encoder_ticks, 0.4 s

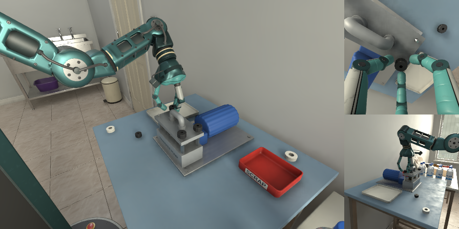R joints -59 39 68 -42 -108 -96, 393 390 138, 0 0 -100, -79 62 0, 37, tips 0 -26 153, 23 13 153, -23 13 152. Torso joints 781. Base. Camera 591 -112 435, -32 79 -52, 94 33 -6
1374,2495,2824,1571,821,956,37,0,-26,153,23,13,153,-23,13,152,781,0,0,2048

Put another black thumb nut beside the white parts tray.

1373,2494,2827,1571,820,954,25,0,-20,153,17,10,153,-19,10,152,781,0,0,2048
